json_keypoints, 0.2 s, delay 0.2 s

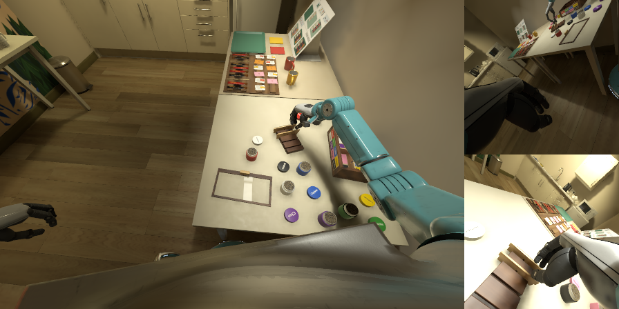R 585 -368 81, 6 1 -100, 99 10 6, 12, tips 15 33 124, 24 61 125, 6 61 125. L 285 480 141, 0 0 -100, -76 64 0, 12, tips 15 -33 124, 24 -60 125, 6 -61 125. Base. Head -9 57. Camera 130 -11 620, 53 -8 -84, -16 -99 0
{"right": {"points": [578.0, -368.9, 200.4, 569.2, -369.9, 79.6, 601.5, -366.5, 81.6], "thumb": [14.6, 33.3, 124.0], "index": [23.7, 60.7, 124.8], "middle": [6.4, 60.9, 125.2]}, "left": {"points": [284.9, 479.3, 260.7, 272.4, 490.0, 140.7, 297.1, 469.2, 140.6], "thumb": [15.0, -33.3, 124.1], "index": [24.0, -60.3, 124.9], "middle": [6.2, -60.8, 125.1]}, "base": [0.0, 0.0, 0.000], "head": [-0.157, 0.999]}

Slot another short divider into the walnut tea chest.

{"right": {"points": [576.2, -369.6, 182.5, 567.2, -370.7, 61.7, 599.7, -367.3, 63.7], "thumb": [14.6, 33.1, 124.0], "index": [23.6, 60.8, 124.8], "middle": [6.4, 61.0, 125.2]}, "left": {"points": [284.9, 479.4, 260.6, 272.4, 490.0, 140.6, 297.1, 469.2, 140.6], "thumb": [15.0, -32.5, 124.1]}}
